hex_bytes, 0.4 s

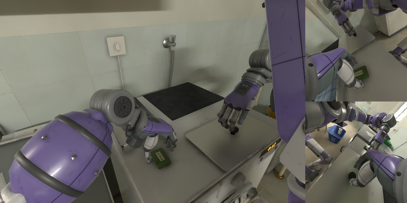R 262 320 392, 0 100 0, -87 0 -50, 38, tips 15 20 124, 21 73 126, 4 73 125, -13 74 122. L 5 342 301, 0 100 0, -82 0 -57, 63, tips 15 -8 125, 21 -85 125, 4 -86 126, -13 -86 121. Base. Camera 376, -3 49 87, 100 5 0

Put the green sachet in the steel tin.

8028028ED800800800BE680084380080178380180079280180077C8018057FF8E37FD81A7E47E78017A280080086F80180087C800800870800800800800
